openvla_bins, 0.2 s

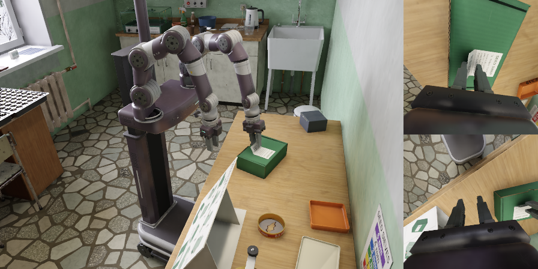R 49 51 1394, 10 81 58, 63 -50 60, 30. L 263 45 1509, 19 89 41, 76 13 -63, 20. Base. Camera 947, -5 -85 -52

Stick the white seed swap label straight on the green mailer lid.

128 128 128 128 128 128 82 128 128 128 128 128 128 164 128 128 128
